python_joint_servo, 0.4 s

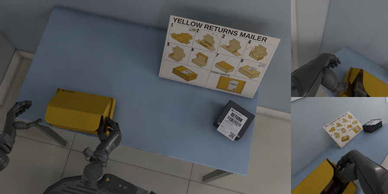R joints 35 42 -73 131 -27 -85 156, 447 -112 894, 74 53 -41, 58 -81 -1, 3, tips 15 37 124, 22 56 126, 4 54 125, -13 55 121, -27 50 110. L joints 17 51 -50 142 -19 -77 137, 413 163 912, 65 -54 -53, -66 -75 -5, 65, tips 15 -7 124, 21 -88 125, 4 -86 125, -12 -86 122, -27 -86 109. Torso joints 275. Base. Camera 189 -330 2082, 31 7 -95, 24 -97 1
right.servo_j([0.618, 0.739, -1.272, 2.286, -0.464, -1.492, 2.727])
right.gripper.move(0.003)
right.move_thumb(0.015, 0.037, 0.124)
right.move_index(0.022, 0.056, 0.126)
right.move_middle(0.004, 0.054, 0.125)
right.move_ring(-0.013, 0.055, 0.121)
right.move_little(-0.027, 0.050, 0.110)
left.servo_j([0.292, 0.888, -0.868, 2.479, -0.335, -1.345, 2.390])
left.gripper.move(0.065)
left.move_thumb(0.015, -0.007, 0.124)
left.move_index(0.021, -0.088, 0.125)
left.move_middle(0.004, -0.086, 0.125)
left.move_ring(-0.012, -0.086, 0.122)
left.move_little(-0.027, -0.086, 0.109)
torso.move(0.275)
base.move(0.000, 0.000, 0.000)

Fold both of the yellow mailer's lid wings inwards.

right.servo_j([0.619, 0.742, -1.271, 2.286, -0.458, -1.485, 2.726])
right.gripper.move(0.000)
right.move_thumb(0.018, 0.050, 0.119)
right.move_index(0.021, 0.046, 0.122)
right.move_middle(0.004, 0.049, 0.123)
left.servo_j([0.538, 0.986, -0.804, 2.507, 0.121, -1.381, 2.089])
left.move_index(0.021, -0.087, 0.125)
left.move_little(-0.027, -0.088, 0.109)
